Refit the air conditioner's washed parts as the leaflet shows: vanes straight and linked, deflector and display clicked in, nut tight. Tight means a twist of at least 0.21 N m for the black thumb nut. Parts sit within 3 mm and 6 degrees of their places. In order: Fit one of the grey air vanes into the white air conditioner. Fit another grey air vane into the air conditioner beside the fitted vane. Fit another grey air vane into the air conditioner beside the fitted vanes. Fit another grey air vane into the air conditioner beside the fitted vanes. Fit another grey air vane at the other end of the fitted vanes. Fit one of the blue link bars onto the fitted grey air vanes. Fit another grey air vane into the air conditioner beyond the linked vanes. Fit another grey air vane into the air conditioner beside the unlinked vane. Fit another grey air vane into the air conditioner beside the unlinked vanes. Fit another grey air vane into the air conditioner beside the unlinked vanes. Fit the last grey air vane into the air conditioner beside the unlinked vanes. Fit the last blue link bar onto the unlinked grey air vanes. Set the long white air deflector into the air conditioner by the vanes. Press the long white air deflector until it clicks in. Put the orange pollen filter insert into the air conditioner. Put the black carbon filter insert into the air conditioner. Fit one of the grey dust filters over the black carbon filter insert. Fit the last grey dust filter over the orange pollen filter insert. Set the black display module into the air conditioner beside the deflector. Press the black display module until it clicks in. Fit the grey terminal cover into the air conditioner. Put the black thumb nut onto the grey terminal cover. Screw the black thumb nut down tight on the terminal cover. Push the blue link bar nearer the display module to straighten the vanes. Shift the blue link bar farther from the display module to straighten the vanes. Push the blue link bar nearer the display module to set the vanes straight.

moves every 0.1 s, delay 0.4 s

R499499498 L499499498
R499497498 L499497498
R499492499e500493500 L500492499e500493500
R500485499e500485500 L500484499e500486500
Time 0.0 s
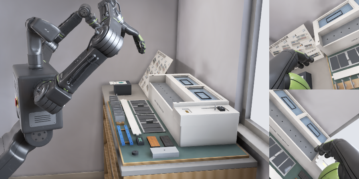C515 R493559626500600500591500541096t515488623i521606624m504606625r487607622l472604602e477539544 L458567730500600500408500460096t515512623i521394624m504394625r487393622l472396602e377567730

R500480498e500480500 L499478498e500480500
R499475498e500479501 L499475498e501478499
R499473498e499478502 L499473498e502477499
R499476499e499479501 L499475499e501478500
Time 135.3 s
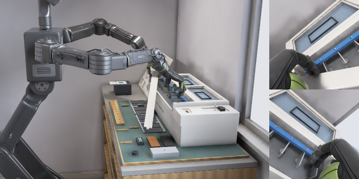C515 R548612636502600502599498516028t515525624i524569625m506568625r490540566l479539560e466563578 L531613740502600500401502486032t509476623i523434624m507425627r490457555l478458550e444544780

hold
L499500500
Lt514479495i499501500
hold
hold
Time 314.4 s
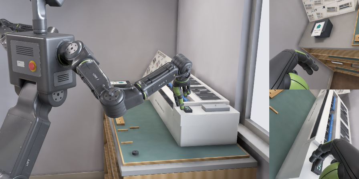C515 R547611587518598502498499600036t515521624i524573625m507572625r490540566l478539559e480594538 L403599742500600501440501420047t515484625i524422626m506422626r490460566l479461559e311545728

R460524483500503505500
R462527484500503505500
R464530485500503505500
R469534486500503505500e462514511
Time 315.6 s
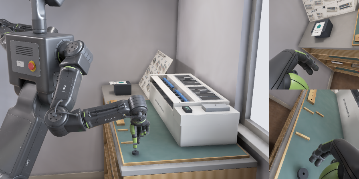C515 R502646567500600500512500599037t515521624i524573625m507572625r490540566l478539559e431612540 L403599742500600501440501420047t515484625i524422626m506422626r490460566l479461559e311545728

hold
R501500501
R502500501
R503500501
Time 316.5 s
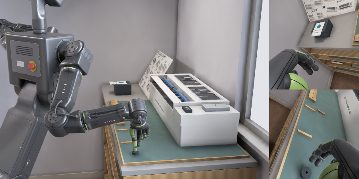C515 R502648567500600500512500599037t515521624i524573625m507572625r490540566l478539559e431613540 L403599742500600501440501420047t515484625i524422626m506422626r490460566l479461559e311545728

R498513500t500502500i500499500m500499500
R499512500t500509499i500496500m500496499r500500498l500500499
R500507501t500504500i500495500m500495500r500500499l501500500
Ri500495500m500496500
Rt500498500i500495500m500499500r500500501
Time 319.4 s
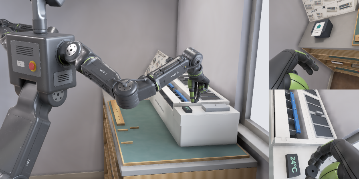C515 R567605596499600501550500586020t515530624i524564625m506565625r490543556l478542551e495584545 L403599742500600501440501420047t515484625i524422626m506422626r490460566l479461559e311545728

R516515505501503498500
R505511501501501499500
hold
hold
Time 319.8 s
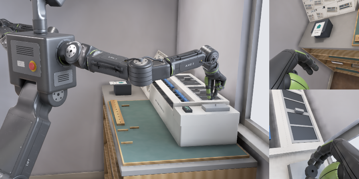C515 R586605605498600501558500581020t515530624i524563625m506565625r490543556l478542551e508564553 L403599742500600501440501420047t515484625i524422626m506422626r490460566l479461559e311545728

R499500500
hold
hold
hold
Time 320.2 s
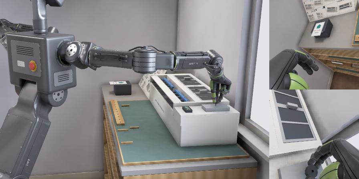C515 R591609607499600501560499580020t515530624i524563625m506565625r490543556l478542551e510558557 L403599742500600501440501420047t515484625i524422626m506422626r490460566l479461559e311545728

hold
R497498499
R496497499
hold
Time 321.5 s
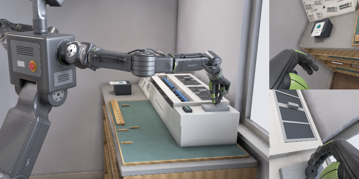C515 R591610607502600502560498580020t515530624i524563625m506565625r490543556l478542551e509560555 L403599742500600501440501420047t515484625i524422626m506422626r490460566l479461559e311545728

R499499500500500501500
R499499500499502502500
R498499500499514502500
R498499500500527501500
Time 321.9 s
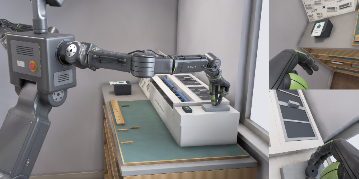C515 R591612607502600502560497580019t515530624i524563625m506565625r490543556l478542551e509561555 L403599742500600501440501420047t515484625i524422626m506422626r490460566l479461559e311545728

R499499500500534500500t504520494m500488496e493516491
R499499499500538500500
R498499500500540500500
R498499500500542500500
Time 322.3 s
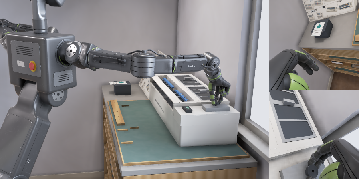C515 R590612607499600501571500570019t514530624i524563625m506565625r490543556l478542551e509561555 L403599742500600501440501420047t515484625i524422626m506422626r490460566l479461559e311545728

R498499500500545500500
R498499500500547500500
R498498499500548500500e517461535
R498498499500548500500
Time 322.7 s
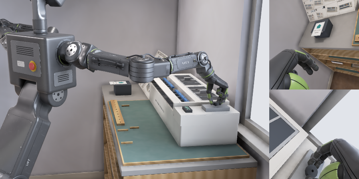C515 R591612607499600501596500528019t515530624i524564625m507565625r490543556l478542551e507565553 L403599742500600501440501420047t515484625i524422626m506422626r490460566l479461559e311545728

R498498499499548500500
R498498499499548500500
R498498499500548500500
R498498500500534500500e507498545
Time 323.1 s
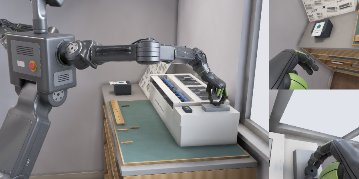C515 R591612607499600502588501452019t516530624i524564625m507565625r490543556l478542551e513551563 L403599742500600501440501420047t515484625i524422626m506422626r490460566l479461559e311545728

R498498500500514500500
hold
Rt500520493
Rt499518494i498491498m499491496
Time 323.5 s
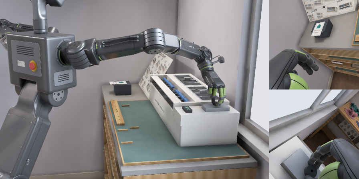C515 R591612607499600501536501407019t517529624i524564625m507564625r490543556l478542551e519543586 L403600743500600501440501420047t515484625i524422626m506422626r490460566l479461559e311545728

R499497500500501500500t500508498i499496499m499496498
R500497500500502500500t500499500i500501500m500501500
R500498499500488499500t500497500i500503500m501502500
R499498498500467499500t501496500i500505500m501504500
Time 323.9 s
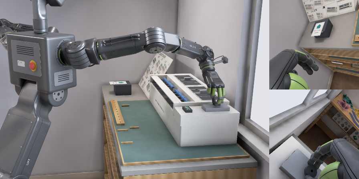C515 R591612607499600501530501405020t517529624i524564625m507564625r490543556l478542551e520543592 L403599742500600501440501420047t515484625i524422626m506422626r490460566l479461559e310545728

R498498498500455500500t500495500i500505500m500506500r500499502l500499501
R498499499500452500500t498496500i500504500r500498506l501498505
R498500500501452500500m499502500r500498504l500498504
R498500501501452500500r500497504l500500504
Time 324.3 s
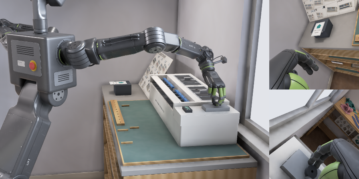C515 R591612607500600501542501409025t517526624i524566625m507566625r490543556l478542551e519542590 L403600743500600501440501420047t515484625i524422626m506422626r490460566l479461559e310545728

R498500501500453500500t499500500r500498504l500499504
R498499501500454500500l501499504
R498499500500455499500
R499499499500457499500r500500502e492525491
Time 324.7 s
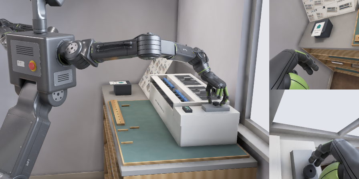C515 R591612606499600501591501460034t516522624i524571625m507571625r490541560l478540555e514546567 L403599742500600501440501420047t515484625i524422626m506422626r490460566l479461559e310545728

R499499499500459500500l500500501
R499498499500464500500r500501501
R498499499500468500500r500501501
R498499499500470499500t500505500i500495500m500495500
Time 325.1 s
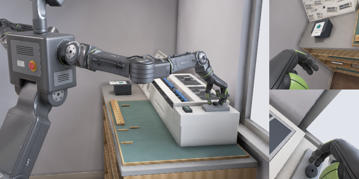C515 R590612607499600501598501519034t515522624i524571625m506571625r490539564l479539559e507566553 L403599742500600501440501420047t515484625i524422626m506422626r490460566l479461559e311545728

R498498498500472499500e511467514
R499497499500473500500t500505500i500495500m500495500
R498498500500473500500t500505500i499499500m500500499
R498498501501485500500t500504500m500500499
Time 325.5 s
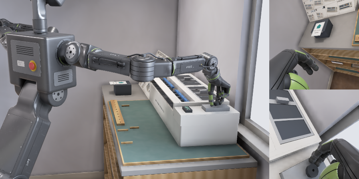C515 R590612607499600501570500572034t515522624i524571625m506571625r490540566l478539560e508564554 L403599742500600501440501420047t515484625i524422626m506422626r490460566l479461559e311545728

R497499500501508501500t500500499i499497500m500498500e495510489
R496499499500523500500t501507498i500494499m500494499r500500499l501500499
R497498500500528499500t502515495i499490497m500491497r500500497l501500497
R498499501500531500500t502519494i499488496m499488495
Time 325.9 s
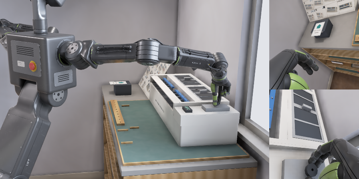C515 R591612606500600500538500592024t515529624i524568626m506568625r490540566l478539560e513551564 L403599742500600501440501420047t515484625i524422626m506422626r490460566l479461559e311545728

R499499501500535500500m499488495r500500497l501500497
R500498500499537499500t502518494r500500497l501500497
R500497499499539499500m500489496r500500497
R500497499500541499500r500500497l500500498
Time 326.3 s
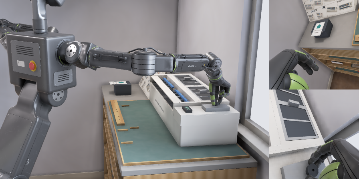C515 R590612607499600501566500575021t515531623i524566625m507568625r490540564l479539558e509559556 L403599742500600501440501420047t515484625i524422626m506422626r490460566l479461559e310545728

R500497499500543499500r500500497l500500498
R500497499500545500500
R500497499500548500500e517451533
R500497498500551500500m500490497r500501498l500501499
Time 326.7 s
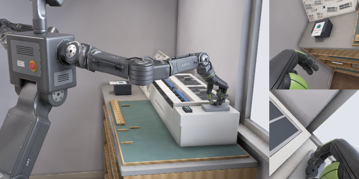C515 R590612607499600501596500528020t515531624i525565625m506566625r490540561l479539555e507567553 L403599742500600501440501420047t515484625i524422626m506422626r490460566l479461559e311545728

R500496498500553500500t501517495i498492498m500492498r500501499
R501496498499556499500t501507498i499497499m500497499
R500496498499553500500t500500499i500501500m500501500r500499501l500499501
R499497499500519500500t501499499i501504500m500504499
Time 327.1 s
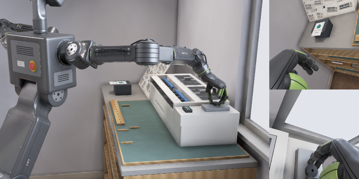C515 R591612607499600501592501461020t515530624i525564625m506565625r491540558l479539553e512551561 L403600742500600501440501420047t515484625i524422626m506422626r490460566l479461559e311545728

R499498499501475500500t501498500i501506501m500506500
R498499497501451501500i500505500
R496500497500445501500m500502500
R497500499500447500500
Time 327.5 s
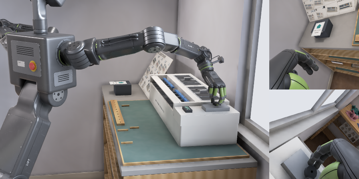C515 R591612607500600500542500409023t514527624i524564625m507566625r491540558l479539553e519542587 L403600743500600501440501420047t515484625i524422626m506422626r490460566l479461559e311545728

R498501502501450500500
R499501502500453500500t500498500r500500502l500500503
R499500501500456500500i499501500r499501505e487540481
R498499500500458500500l501499503
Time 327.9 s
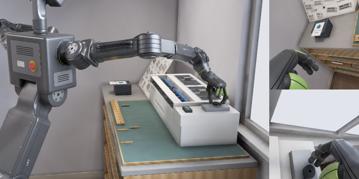C515 R591612606499600501591501458030t515525624i525570625m507570625r491539558l479539553e514545568 L403599742500600501440501420047t515484625i524422626m506422626r490460566l479461559e310545728

R498499498500459499500r500500503l501500502
R498498499501460500500m500501500r500500502
R498499500500462500500t500505500i500496500m500496500r500500503l500501503
R499498499500468499500i500491500m500495500
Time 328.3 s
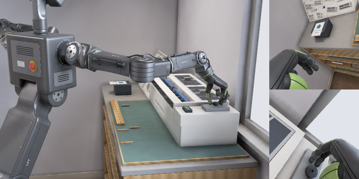C515 R591612607499600501597501525032t515523624i524571625m507570625r490540562l478539556e508565554 L403599742500600501440501420047t515484625i524422626m506422626r490460566l479461559e311545728

R499497498500474499500
R498497499500476500500t500504500i500501500m500501500
R498498500500476501500
R497499501501485500500t500503500
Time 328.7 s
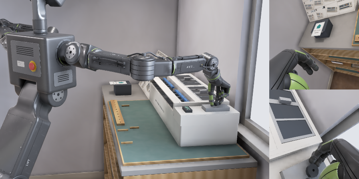C515 R590612607499600501567500574028t515525624i524569625m507569625r490540565l479539559e508563554 L403599742500600501440501420047t515484625i524422626m506422626r490460566l479461559e311545728

R497499501501506500500t500505498i499494499m500496499r500500499l500500499e497508491
R497499499500522500500t501513496i499490498m499492498r500500497l500500497
R498499499500527500500t501514495i499490498m499491497l501500497
R498499501500529500500t502513496i499490498m500491497r500500497
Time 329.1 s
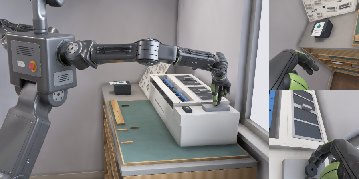C515 R591612606499600500538500592024t516529624i524569625m507569625r490540566l479539560e513551564 L403599742500600501440501420047t515484625i524422626m506422626r490460566l479461559e311545728

R499499501499532499500t503515495i498490497m500490497r500500497l501501498e491533488
R500498500499535499500t504517495i498490497l500500498
R499498500500536499500t504518494r500500497l500500498
R499498500500539500500r500500497l500500498
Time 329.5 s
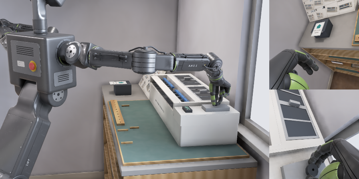C515 R590612606499600501564500577020t514532623i524566625m506567625r490540563l479539557e510558556 L403599742500600501440501420047t515484625i524422626m506422626r490460566l479461559e310545728

R499498499500542500500l500501498
R500497499499544500500
R500497499500546500500t502518494r500501498l500501498e516448528
R500497499500549499500
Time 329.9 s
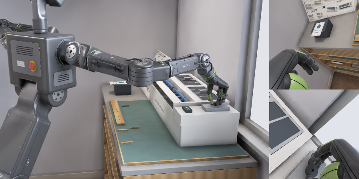C515 R590612607500600502594500534020t515531624i524565625m506566625r490540560l479540554e506568553 L403599742500600501440501420047t515484625i524422626m506422626r490460566l479461559e311545728

R500497498500553499500
R501496498500556500500m500493497r500501499l500501499
R501496498500556500500
R500496499500545500500t501521493r499502499
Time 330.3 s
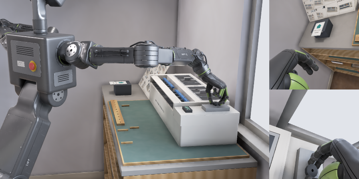C515 R591612607499600501595501468020t516530624i524565625m506565625r490540558l478541552e511553559 L403600742500600501440501420047t515484625i524422626m506422626r490460566l479461559e311545728

R499497500500523500500
hold
hold
hold
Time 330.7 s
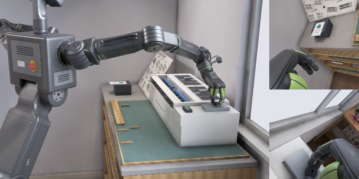C515 R591613607500600501543501410020t515529624i524564625m506565625r490541556l478542551e518540585 L403600743500600501440501420047t515484625i524422626m506422626r490460566l479461559e311545728

R499496498500502500500t502511497i499496499m500496499
R499496498500501500500t500501500i500499500m500499500
R499497498500483500500t500498500i500502500m500502500
R498497498500463500500t500497500i500504500m500504500
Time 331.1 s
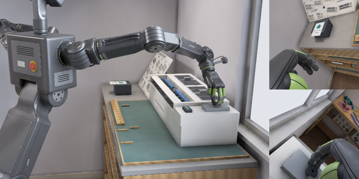C515 R591613607500600501532501405020t514530624i524564625m506565625r490543556l478542551e519542592 L403599742500600501440501420047t515484625i524422626m506422626r490460566l479461559e310545728

R497498498501454500500t500497500i500505500m500505500e489504444
R497500498501452501500m500502500
R498501499500452501500
R498501501500452500500t500499500r500500501l500500501
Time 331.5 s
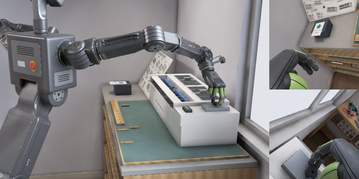C515 R591612607500600501548500412024t514526624i524565625m506567625r490543556l478542551e519541589 L403600743500600501440501420047t515484625i524422626m506422626r490460566l479461559e310545728

R498500502501453500500t501498500i500501500m500501500r500500503l500498504
R498500501501454500500r500499503l500499503e486553474
R498500500500456500500i500501500r500498506l501498505
R498499498500458499500i500501500r500499504l500500503
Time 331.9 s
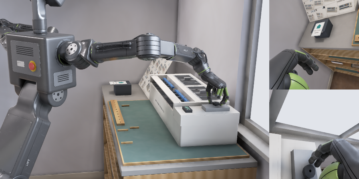C515 R591612606499600501594501465030t514524624i524569625m506570625r490543556l478542551e513546565 L403599742500600501440501420047t515484625i524422626m506422626r490460566l479461559e310545728

R499497500500462499500r500500504l500500503
R499498500500468499500r500500502l500500502
R498499500500471500500r500500502
R498499499500472500500t500505500i500494500m500496500r500499503l501499502
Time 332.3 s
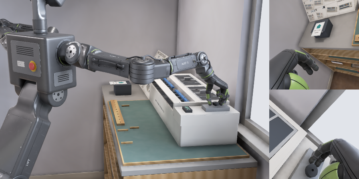C515 R590612607499600501595501532033t514523624i524570625m506571625r490541561l478540556e507566553 L403599742500600501440501420047t515484625i524422626m506422626r490460566l479461559e311545728

R499497498500474500500i500491500e510462514
R499497498500477500500t500505500i500496500m500496500
R498499500500477500500t500505500i499500500m500501500
R498499500501480500500t500504500m500501500
